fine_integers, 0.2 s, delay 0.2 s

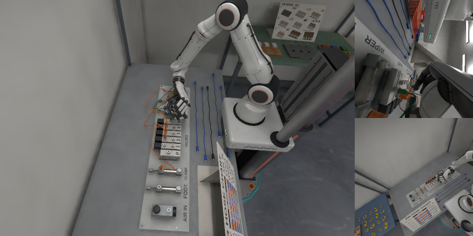R 482 25 109, 54 68 -49, -77 64 4, 9, tips 24 44 155, 25 89 157, 9 61 105, -14 57 93, -31 56 85. Base. Camera 460 617 903, -2 -60 -80, -100 -5 6
48212,2472,10916,-8873,19444,5725,948,2431,4420,15496,2479,8851,15652,914,6145,10540,-1394,5723,9344,-3060,5561,8460,0,0,0

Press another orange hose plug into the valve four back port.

48581,2831,15020,-9445,19331,5542,3039,2294,2798,15408,2373,9939,15653,907,6175,10491,-1403,5777,9287,-3020,5555,8410,-2,0,-2
